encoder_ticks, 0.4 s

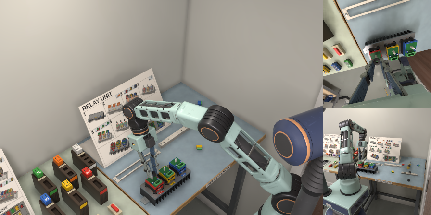R joints -36 45 -21 73 19 86 6, 480 225 142, -36 -5 -93, 11 -99 1, 22. Torso joints 366. Base. Camera -337 883 1382, 58 -49 -65, -62 -78 4
1638,2561,1804,2881,2262,3026,2119,22,366,0,0,2048

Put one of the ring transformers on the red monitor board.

1666,2623,1819,2813,2274,3083,2117,19,366,0,0,2048
